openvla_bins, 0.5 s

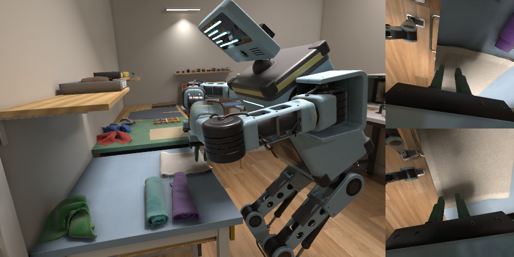R 10 83 1079, -1 98 21, -98 3 -19, 27. L 34 121 927, -5 88 47, -98 4 -19, 26. Base. Camera 1162, -5 -97 -25

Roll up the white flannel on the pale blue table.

104 108 122 130 116 114 69 104 111 114 127 143 123 70 128 128 128
